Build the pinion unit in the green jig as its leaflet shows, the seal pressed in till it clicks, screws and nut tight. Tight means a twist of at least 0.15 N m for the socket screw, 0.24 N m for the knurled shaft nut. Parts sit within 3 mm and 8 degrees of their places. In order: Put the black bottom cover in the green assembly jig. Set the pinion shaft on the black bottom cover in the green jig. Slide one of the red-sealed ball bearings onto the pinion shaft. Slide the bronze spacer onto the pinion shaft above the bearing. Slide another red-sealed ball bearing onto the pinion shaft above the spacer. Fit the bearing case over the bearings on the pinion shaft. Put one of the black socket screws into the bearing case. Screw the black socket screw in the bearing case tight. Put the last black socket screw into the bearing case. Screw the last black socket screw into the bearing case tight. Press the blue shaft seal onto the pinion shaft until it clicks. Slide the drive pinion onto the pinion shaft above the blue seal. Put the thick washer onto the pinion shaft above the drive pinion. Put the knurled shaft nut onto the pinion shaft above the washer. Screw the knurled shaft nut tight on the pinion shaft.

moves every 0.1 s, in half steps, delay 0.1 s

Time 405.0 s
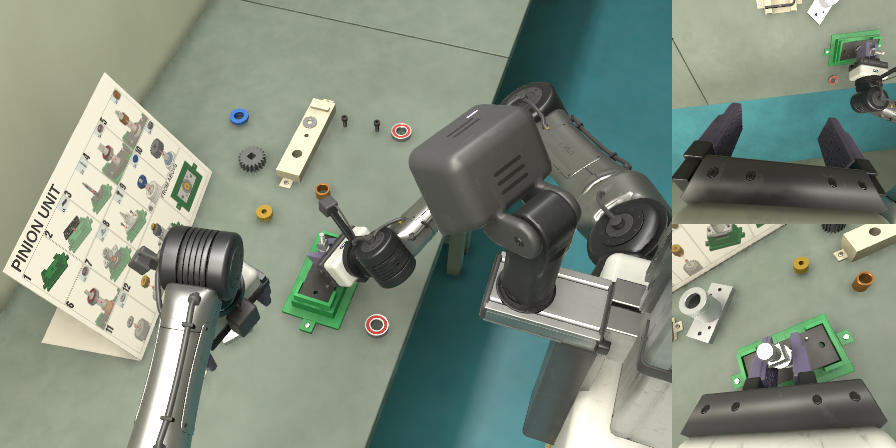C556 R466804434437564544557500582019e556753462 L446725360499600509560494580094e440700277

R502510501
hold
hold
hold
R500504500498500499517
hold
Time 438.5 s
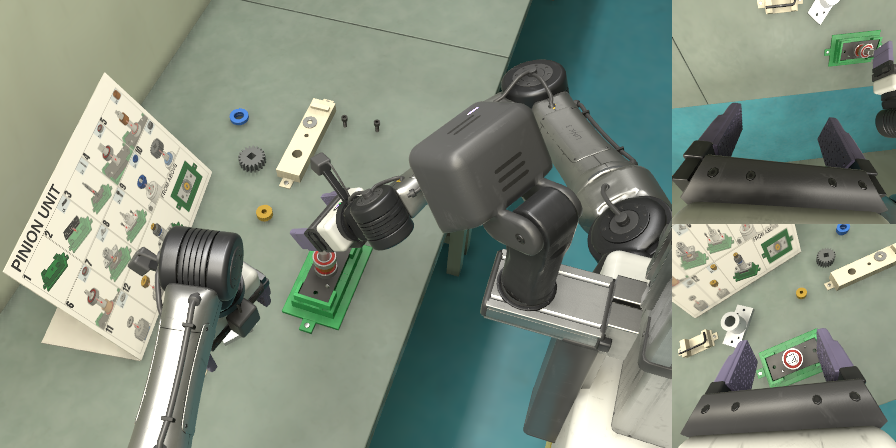C556 R464776434438566542557501582074e554743470 L446725360498600508558494581094e444699278

B498447544
B496440550
B493437553
B491438552
B490444547
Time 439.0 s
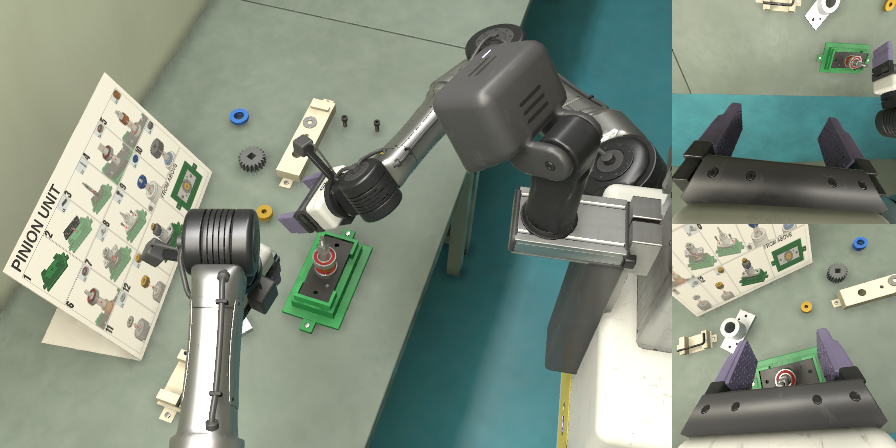C556 R457775444432566531542501591074e539743495 L452725368497600508544494590094e464699286

B490453540
B491465531
B494479519
hold
hold
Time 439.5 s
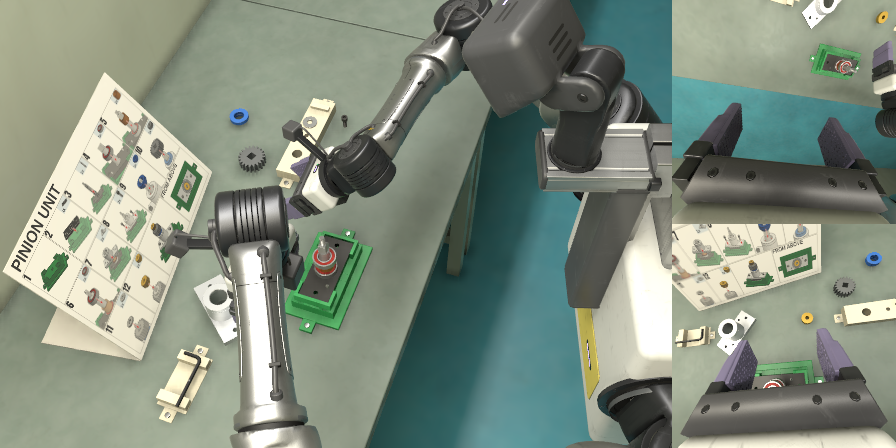C556 R454775449428566523532500595074e532743506 L458725373496600508533494594094e477699292

hold
R500500500
hold
hold
hold
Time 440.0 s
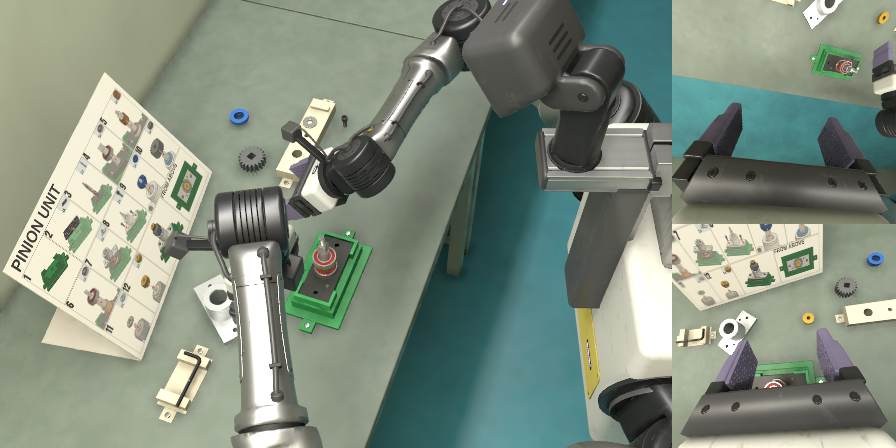C556 R454775448428566523532501595074e532743506 L457725372496600508533494594094e476699291

R493504493500496500500
R484510485500490500500
R466522471500482500500
R451532457500474500500
R436540443500464500500
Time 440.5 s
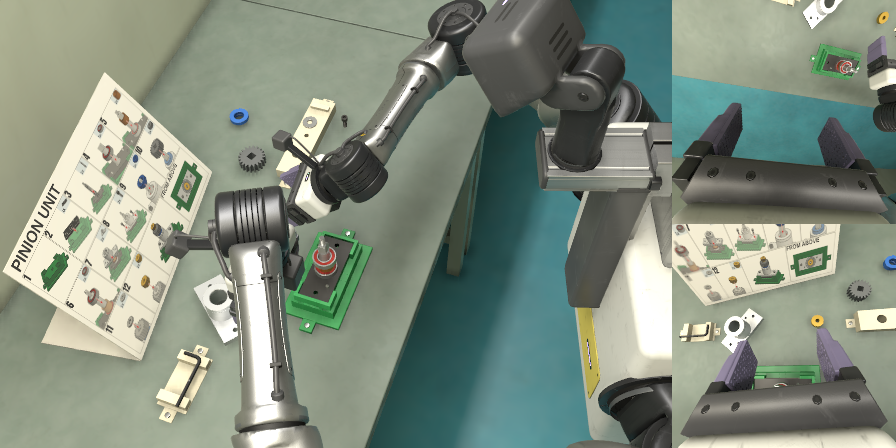C556 R448779443426566515520501598074e528745503 L457725372496600508533494594094e476699291

R426546434500458500500
R421550431500456500500
R422550429500454500500
R425550431500454500500
R430550435500456500500
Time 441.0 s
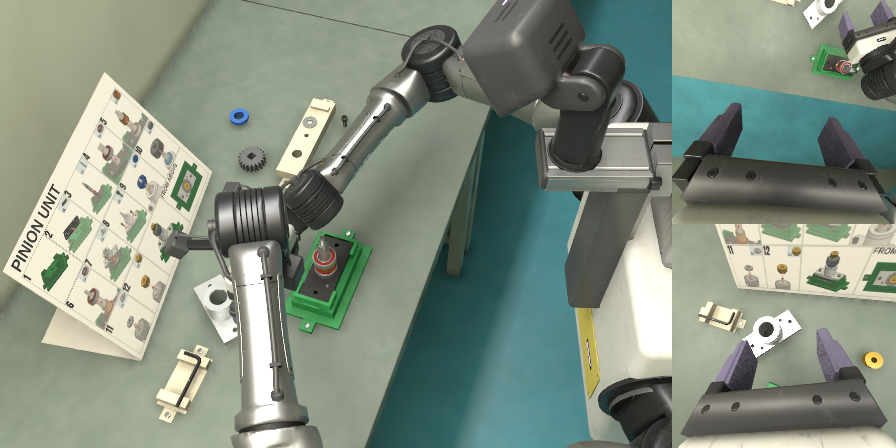C556 R428792425426566486482500598074e516750492 L457725372496600508533494594094e476699291

R442546446500464500500
R457540459500470500500
R476530475500478500500
R489518488500488500500
R497510498
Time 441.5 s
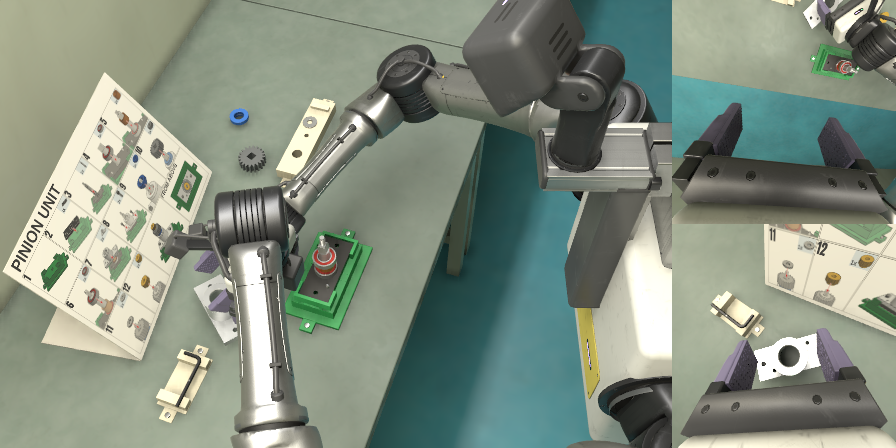C556 R418801416432566470459500591074e508750484 L457725372496600508533494594094e476699291

hold
hold
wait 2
R500508500
R499516502500498500500
R499530502
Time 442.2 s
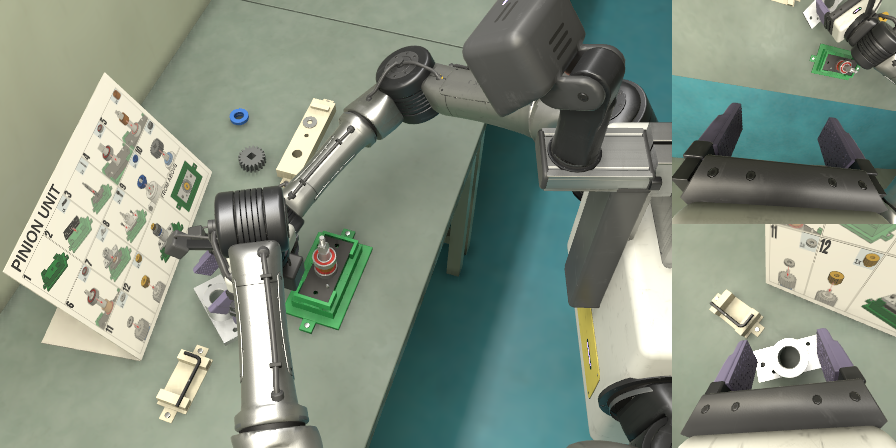C556 R418802416432566469459500591074e508751484 L457725372496600508533494594094e476699291

R499540502
R501544498
R501542498
R500530500
R500518500
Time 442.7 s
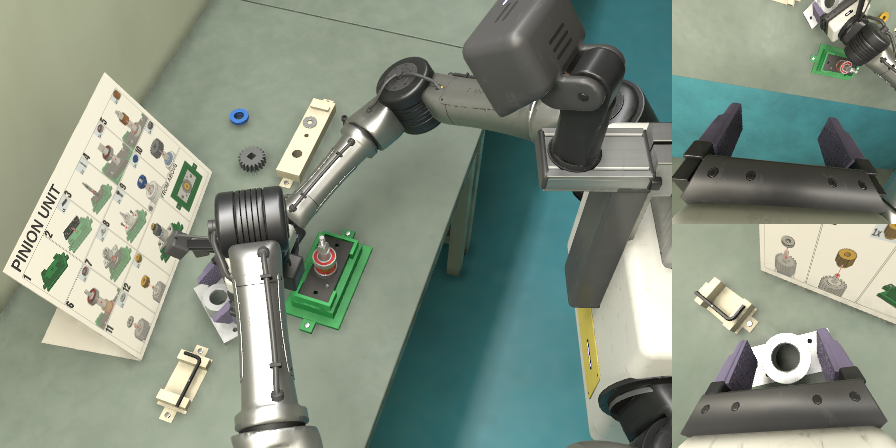C556 R418812416432566469458500591074e508756481 L457725372496600508533494594094e476699291

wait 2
R500500500
R499500502500500500460
R500500500500500500460
R500500500500500500460
hold
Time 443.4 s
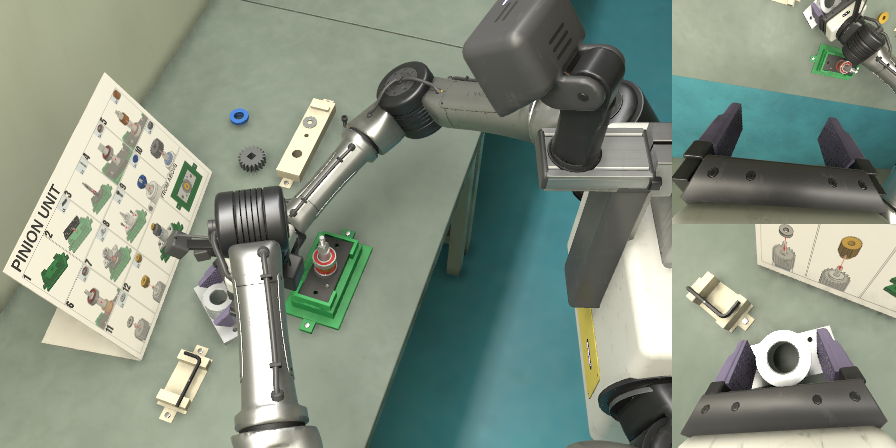C556 R418814416432566469458500591071e508756481 L457725372496600508533494594094e476699291

R500500500500500500460
R500500500500500500460
R500500500500500500460
R500500500500500500490
R500500500500500500490
R500500500500500500490
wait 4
R500488500500504500500
R499474502500508500500
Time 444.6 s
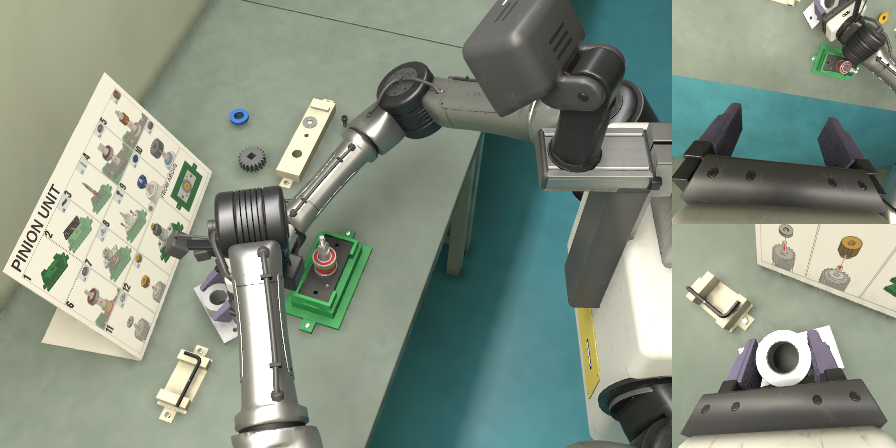C556 R418814416432566469458500591055e509756481 L457725372496600508533494594094e476699291

R499452502500514500500
R502432504500520500500
R515420510500528500500
R533418516499532502500
R553426521499534502500
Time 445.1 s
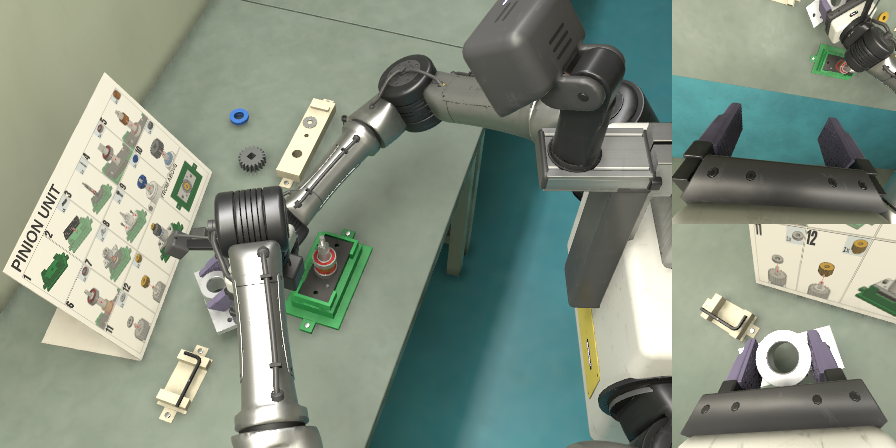C556 R420799418428567482475500597055e510753485 L457725372496600508533494594094e476699291

R569434525500534500500
R582442528500534500500
R588444529500534500500
R590446531500534500500
R590446531500534500500
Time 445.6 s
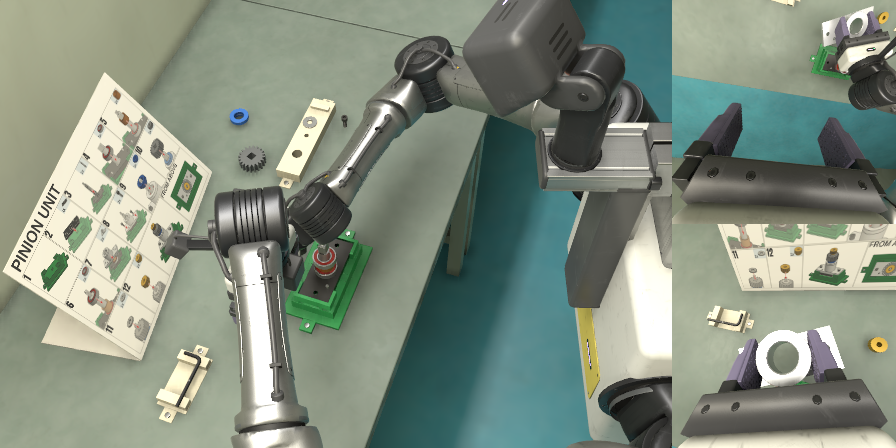C556 R440783424425566504505500600055e518751493 L457725372496600508533494594094e476699291

R590448531500534500500
R588452529500534500500
R574466525501532498500
R558484520501528498500
R536504514500522500500
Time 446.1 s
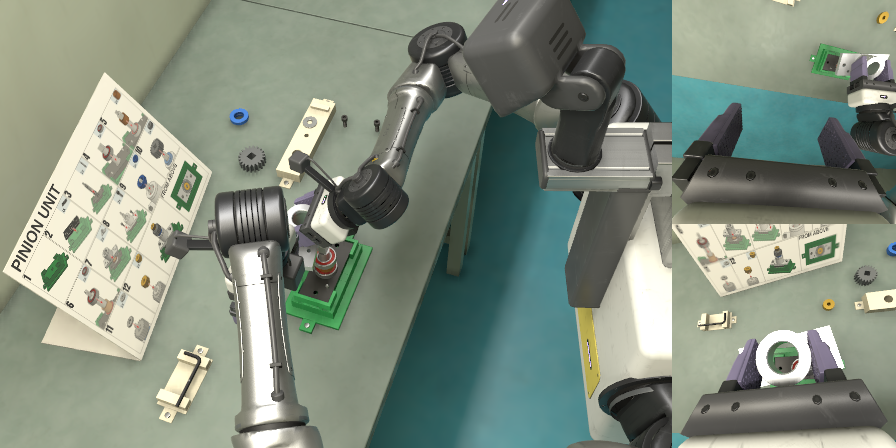C556 R461772432430566525534500594055e522750497 L457725372496600508533494594094e476699291

R521518508500518500500
R510522504500512500500
R503516499500506500500
R500508500
hold
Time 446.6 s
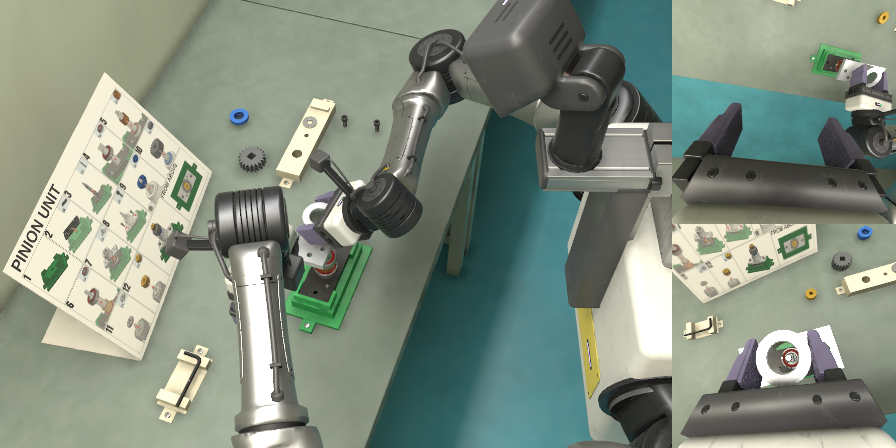C556 R465775433433566533544501590055e522753495 L457725372496600508533494594094e476699291

hold
hold
hold
R500510500
R500522500
R500536500
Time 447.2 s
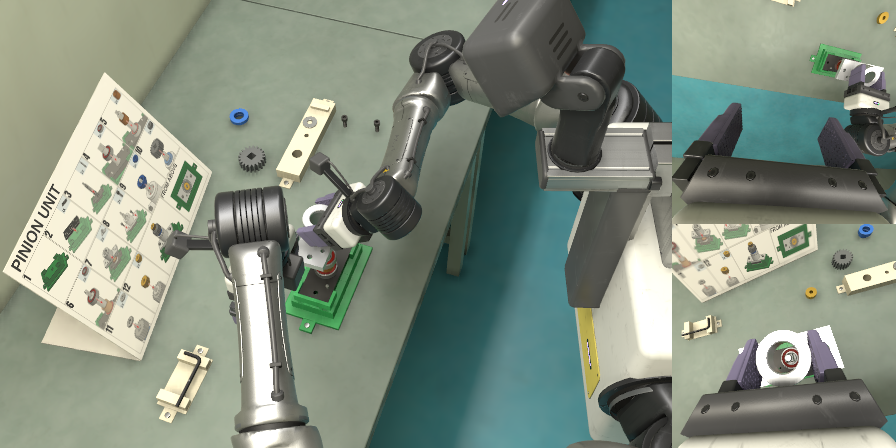C556 R465778433433566533544500590055e523754495 L457725372496600508533494594094e476699291

R500542500
R500542500
R501540498
R501534498
R500532500
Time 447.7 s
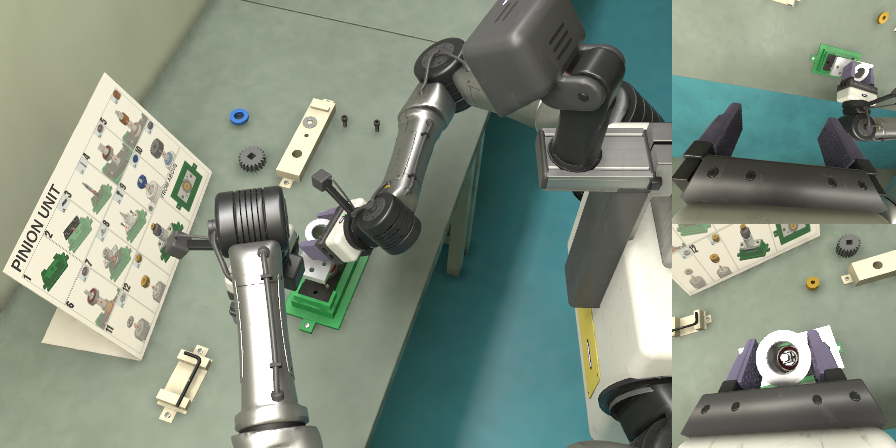C556 R465789433433566533544500590055e525758495 L457725372496600508533494594094e476699291

R500528500
R500530500
R500530500
R500528500
R500528500
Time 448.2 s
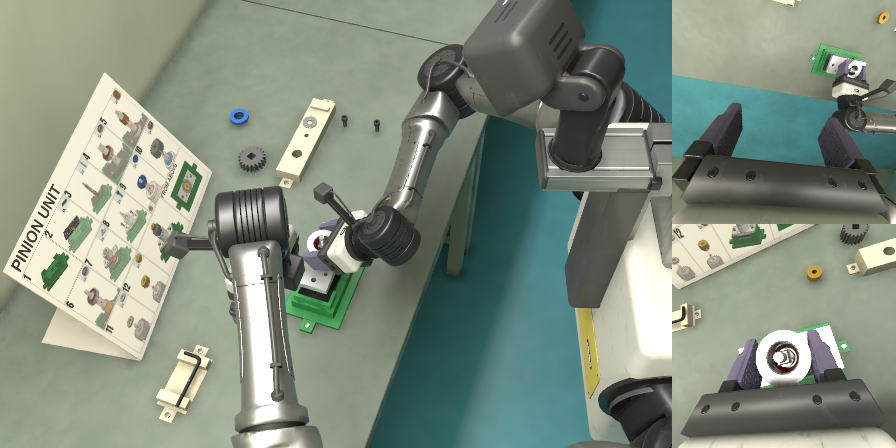C556 R465797433433566533544500590055e527761494 L457725372496600508533494594094e476699291

R500528500
R503526499
R502522501
R500518500
R500512500
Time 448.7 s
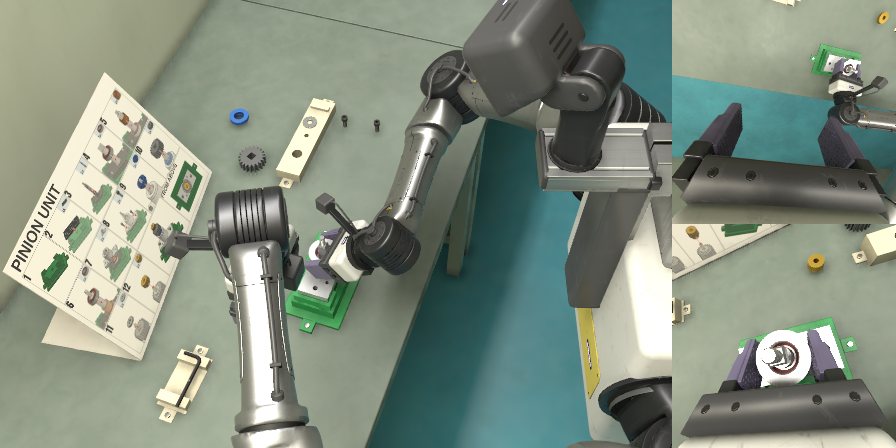C556 R465803433433566533544500590055e528763493 L457725372496600508533494594094e476699291

R500506500
hold
hold
R500498500500500500500
hold
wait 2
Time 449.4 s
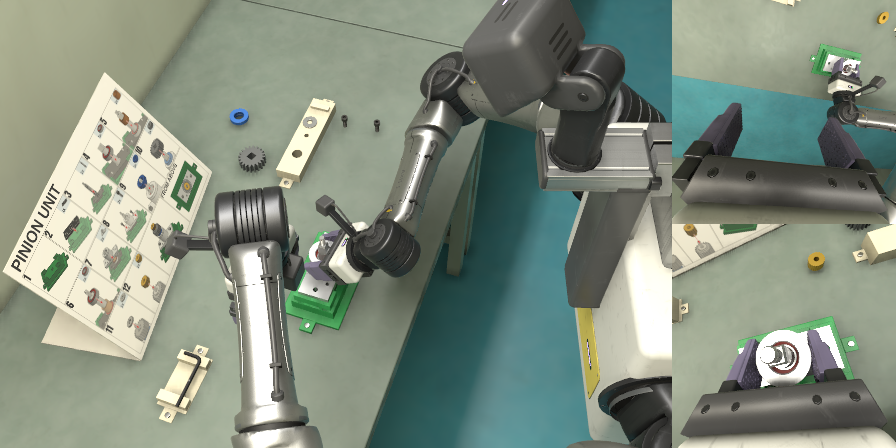C556 R465803433433566533544500590055e528763493 L457725372496600508533494594094e476699291

R500500500500500500510
hold
hold
hold
hold
hold
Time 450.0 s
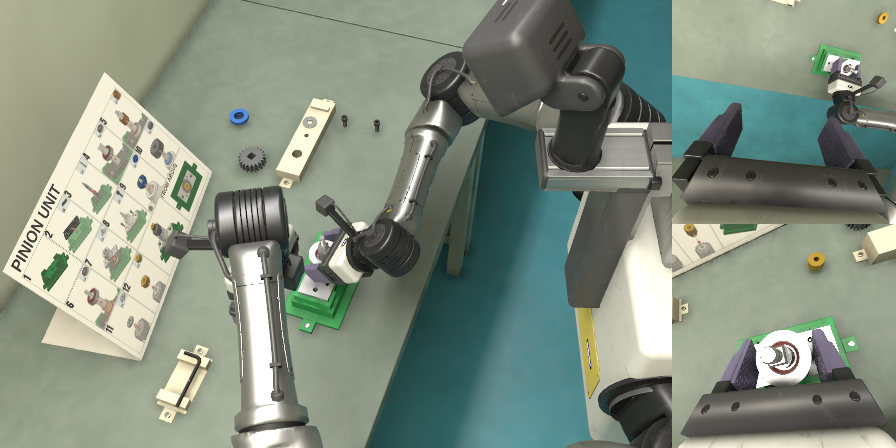C556 R465803433433566533544500590065e528763493 L457725372496600508533494594094e476699291

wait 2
R500492500499500497500
R500480500498500496500
R500456500495502492500
R500434500493502489500
R500412500492502486500
R503404502492502483500
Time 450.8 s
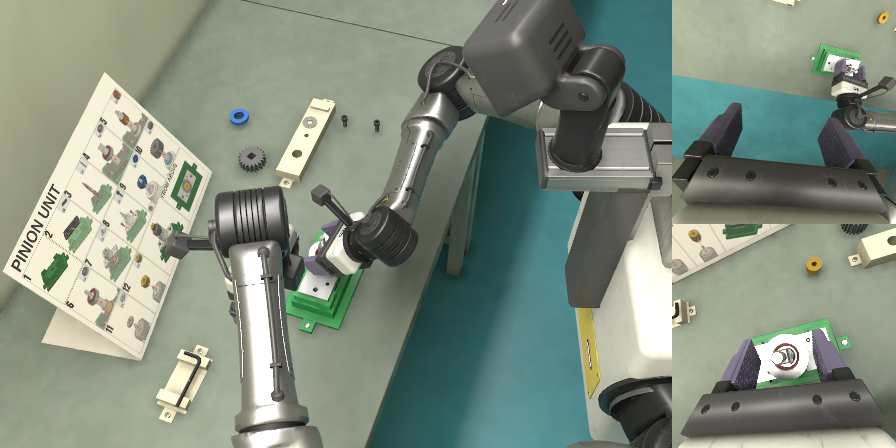C556 R466793433438572531545500589065e525758495 L457725372496600508533494594094e476699291

R507414511490502482500
R509434527490500482465
R515466552490502482500
R519496571490502482500
R523522588490502482500
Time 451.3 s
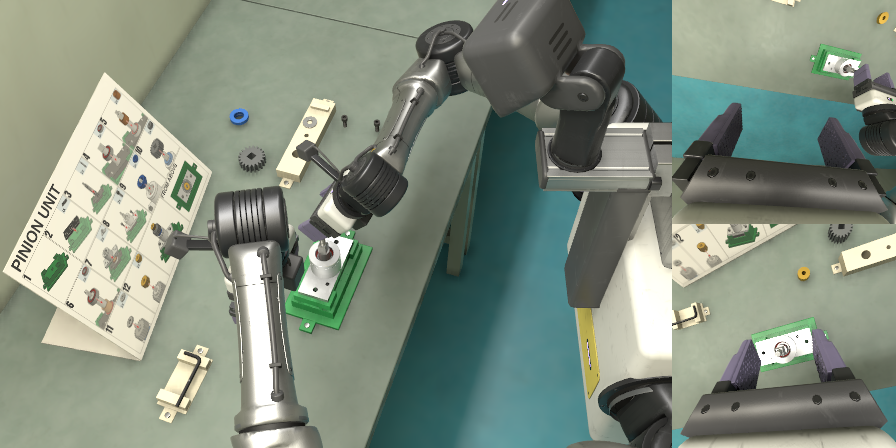C556 R468776440450583525547501589065e529747503 L457725372496600508533494594094e476699291

R525534596490502482500
R527538600492502483500
R527538600492500483500
R527540600490500482500
R526540601490502482500
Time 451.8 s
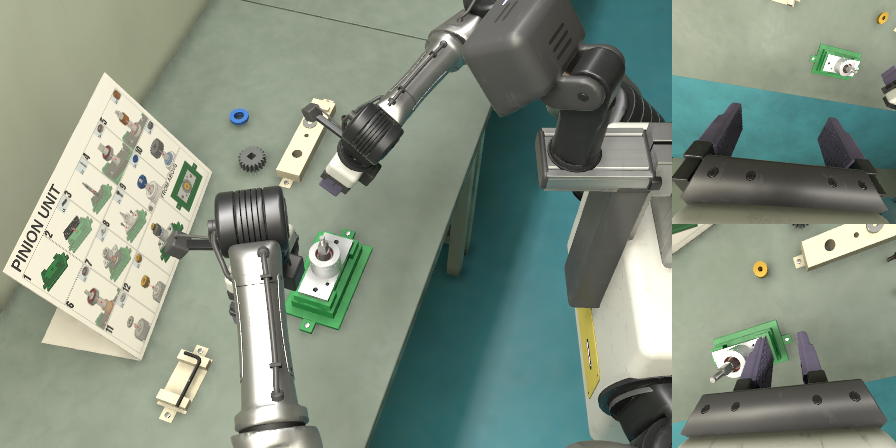C556 R474785465464592519547500588030e550736515 L457725372496600508533494594094e476699291

R526538601490502482500
R527536600489502484500
R527538600489502484500
R527538600492502483500
R528538598492502483500
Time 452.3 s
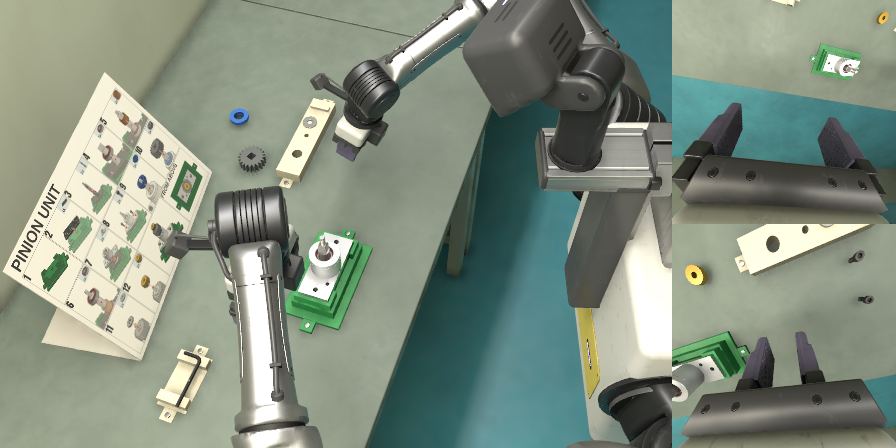C556 R481796492480597510549501587030e562726519 L457725372496600508533494594094e476699291

R526536597492500483500
R526538597490500482500
R523538590492502483500
R521536572492502486500
R516532553493502489500
